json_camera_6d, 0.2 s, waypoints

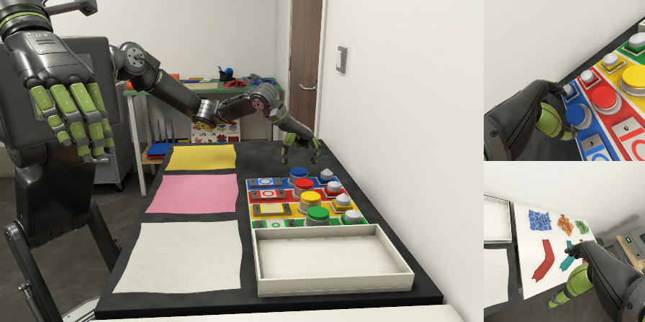R -217 -33 463, 2 92 39, 77 23 -60, 96, tips 15 -12 123, 21 106 124, 4 106 125, -13 107 122, -28 104 102. L 177 -4 1048, 4 92 39, -100 5 -2, 72, tips 15 -3 124, 24 -90 125, 6 -91 125, -10 -40 66, -21 -39 60. Base. Camera 494, -2 -92 -38
{"right": {"position": [-0.217, -0.033, 0.463], "rotation": [0.640, -0.307, 0.705, 0.769, 0.235, -0.595], "gripper": 0.096, "thumb": [0.015, -0.012, 0.123], "index": [0.021, 0.106, 0.124], "middle": [0.004, 0.106, 0.125], "ring": [-0.013, 0.107, 0.122], "little": [-0.028, 0.104, 0.102]}, "left": {"position": [0.177, -0.004, 1.048], "rotation": [0.042, 0.389, -0.920, -0.998, 0.052, -0.024], "gripper": 0.072, "thumb": [0.015, -0.003, 0.124], "index": [0.024, -0.090, 0.125], "middle": [0.006, -0.091, 0.125], "ring": [-0.010, -0.040, 0.066], "little": [-0.021, -0.039, 0.060]}, "base": [0.000, 0.000, 0.000]}

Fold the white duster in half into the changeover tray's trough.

{"right": {"position": [-0.217, -0.033, 0.463], "rotation": [0.639, -0.307, 0.705, 0.769, 0.234, -0.595], "gripper": 0.096, "thumb": [0.015, -0.012, 0.123], "index": [0.021, 0.106, 0.124], "middle": [0.004, 0.106, 0.125], "ring": [-0.013, 0.107, 0.122], "little": [-0.028, 0.104, 0.102]}, "left": {"position": [0.177, -0.010, 1.046], "rotation": [0.043, 0.394, -0.918, -0.998, 0.057, -0.022], "gripper": 0.072, "thumb": [0.015, -0.003, 0.124], "index": [0.024, -0.091, 0.125], "middle": [0.006, -0.092, 0.125], "ring": [-0.010, -0.040, 0.066], "little": [-0.021, -0.039, 0.060]}, "base": [0.000, 0.000, -0.001]}
